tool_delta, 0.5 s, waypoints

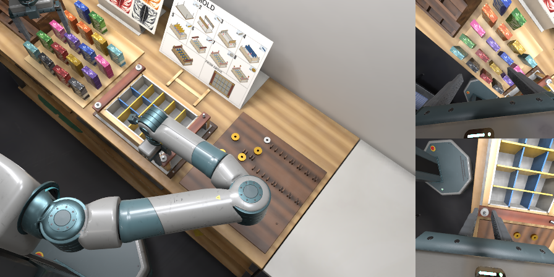R -144 1265 499, 0 100 0, 64 0 77, 38. L -557 1156 923, 0 100 -1, 98 0 21, 128. Camera 1379, 0 91 41, 100 0 0

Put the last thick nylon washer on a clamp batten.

R448578481 L500500500501501500500
